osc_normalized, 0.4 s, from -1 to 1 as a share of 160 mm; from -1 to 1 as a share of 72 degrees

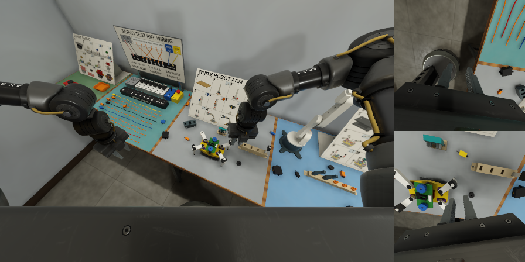R 434 -185 940, 0 1 -100, -4 -100 -1, 20. L 378 326 946, -1 -1 -100, 88 -47 0, 32. Base. Head 0 55. Camera 123 1 1478, 57 0 -82, 0 -100 0

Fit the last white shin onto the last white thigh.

[-0.007, -0.646, -0.081, -0.006, 0.001, -0.189, 0.64, 0.000, 0.000, 0.000, 0.000, 0.000, 0.000, 0.41, 0.000, 0.000, 0.000, 0.000, 0.000]
